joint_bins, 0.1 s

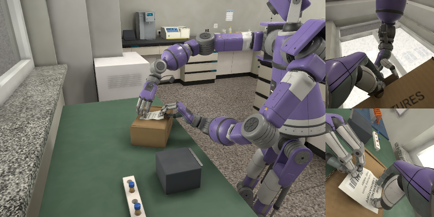R joints 97 14 -114 52 132 -35 -62, 608 -4 1008, 23 -3 -97, 23 97 2, 36, tips 14 21 124, 21 72 125, 4 72 125, -13 73 121. L joints 45 23 -83 85 -81 -70 120, 525 8 1013, 96 -13 -26, -26 4 -97, 0, tips 16 -41 124, 22 -51 125, 4 -51 125, -12 -47 121. Torso joints 535. Base. Camera 488 1001 1455, 4 -92 -39, -100 -4 -1

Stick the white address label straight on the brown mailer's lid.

131 131 125 137 126 132 133 97 128 128 128 128 128 128 128 128 128 128 128 128 128 128 128 128 128 128 128 0 128 128 128 128 128 128 128 128 128 128 128 128 128 128 128 128
